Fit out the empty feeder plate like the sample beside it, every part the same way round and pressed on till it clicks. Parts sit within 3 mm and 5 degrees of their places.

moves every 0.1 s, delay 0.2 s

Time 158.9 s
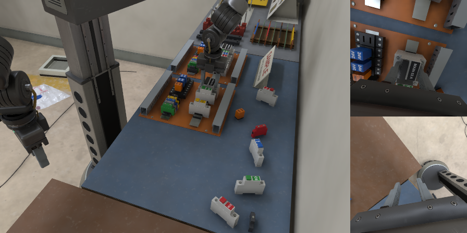C541 R418640369500600500432500573042e365544359 L538667492500600500594500466044e578563523

L501513500
L501512500
L501505500
L501498500
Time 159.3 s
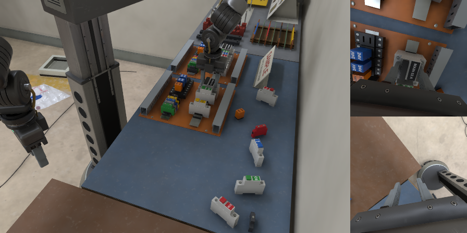C541 R417640370500600500432500573042e365544359 L538667492500600500594500466044e578564524

L501496500
hold
hold
hold
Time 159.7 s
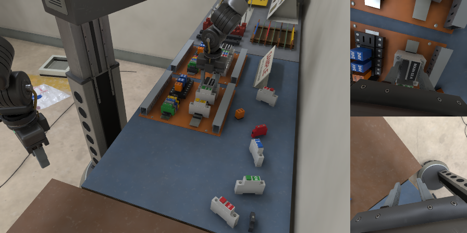C541 R418640369500600500432500573042e365544359 L538667492500600500594500466044e578564524

hold
L500499500
hold
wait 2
L500500500500500500512
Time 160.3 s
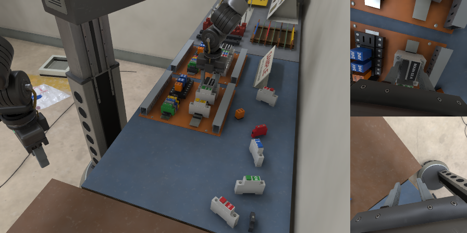C541 R418640369500600500432500573042e365544359 L538667492500600500594500466044e578564524

hold
hold
hold
L500498501
L500494501
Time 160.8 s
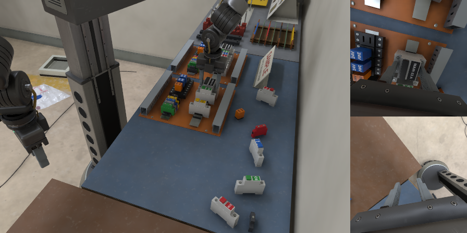C541 R418640369500600500432500573042e365544359 L538667492500600500594500466056e578564524

L501486500
L501474500500499500500
L503468499500496500505
L507475498500489500500
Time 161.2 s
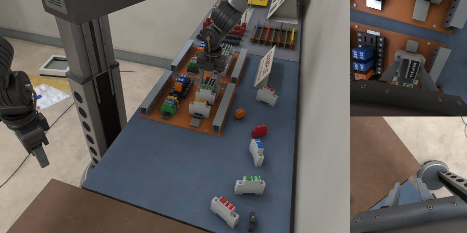C541 R418640369500600500432500573042e365544359 L538666492500600500594500465056e579562524

L514487497500481500500
L522497497500471500500
L530500495500461500500e504494515
L537500493500450500500e504495517
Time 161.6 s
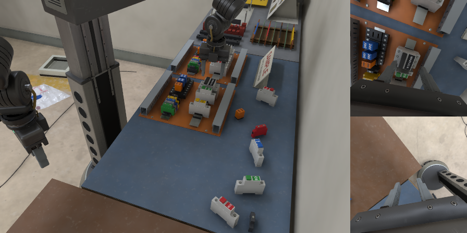C541 R418640369500600500432500573042e365544359 L541655491500600500598500479061e581555526

L542500492500442500500e503496516
L544500492500438500500
L546500491500436500500
L546501492500436500500
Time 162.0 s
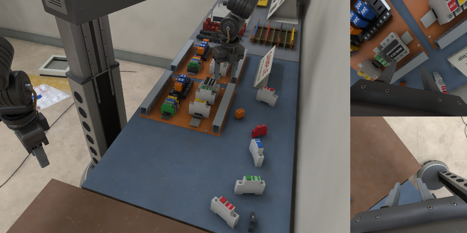C541 R418640369500600500432500573042e365544359 L554655489500600500591500540061e582553532

L547502492500436499500
L547503491500435499500e499507500
L545503491500437500500e499505496
L542503492500441500500
